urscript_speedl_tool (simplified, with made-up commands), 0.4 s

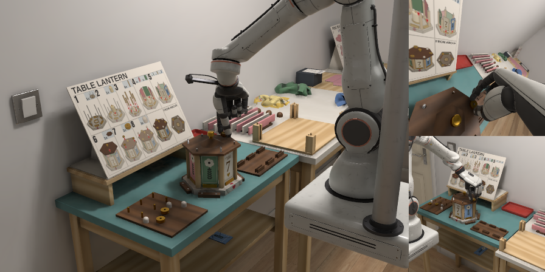R 49 551 1510, 0 100 0, 13 0 99, 0, tips 7 54 176, 35 81 178, 9 63 99, -14 58 89, -30 57 80. Base. Camera 720, -1 35 94, 100 3 0

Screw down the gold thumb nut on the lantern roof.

speedl(in_tool([0.000, 0.000, 0.000, 0.00, 0.00, 0.00]), a=5)
rq_move(255)
set_thumb([0.015, -0.002, -0.006])
set_index([-0.018, 0.006, -0.001])
set_middle([0.000, 0.000, 0.000])
set_ring([0.000, 0.000, 0.000])
set_little([0.000, 0.000, 0.000])
set_base([0.000, 0.000, 0.000])
